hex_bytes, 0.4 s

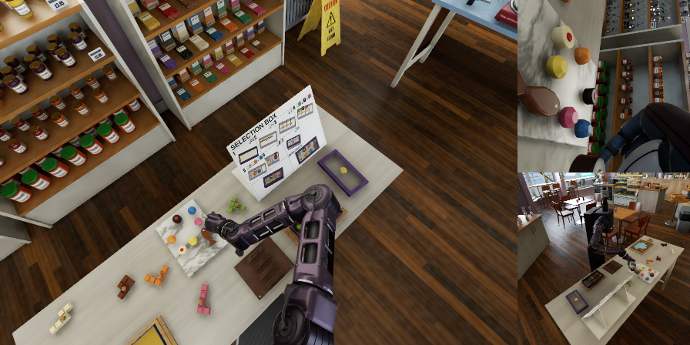R -210 899 242, -5 79 62, -100 -4 -2, 17, tips 13 19 104, 12 59 105, 6 37 52, -9 35 47, -18 35 43. Base. Camera 1008, -6 90 43, 100 6 0

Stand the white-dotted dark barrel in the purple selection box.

7F833980E8327F183FFAE800800800800800800800800800800800800800800800800800800
